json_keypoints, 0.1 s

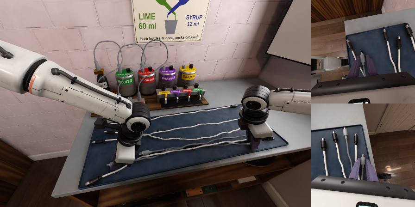R 373 -451 22, -10 -41 -91, -97 24 0, 21. L 355 124 22, -2 43 -90, 100 3 0, 23. Base. Camera 154 -9 471, 76 -8 -65, -11 -99 0
{"right": {"points": [385.5, -402.3, 130.7, 393.1, -456.4, 21.9, 353.0, -446.5, 22.0]}, "left": {"points": [356.6, 72.9, 130.6, 376.1, 124.8, 22.0, 332.9, 123.4, 22.1]}, "base": [0.0, 0.0, 0.000]}

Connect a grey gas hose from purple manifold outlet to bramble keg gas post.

{"right": {"points": [385.3, -402.4, 130.8, 382.8, -453.9, 22.0, 363.1, -449.1, 22.0]}, "left": {"points": [356.5, 73.1, 130.6, 364.7, 124.6, 22.1, 344.5, 123.9, 22.1]}, "base": [-0.2, 0.0, 0.000]}
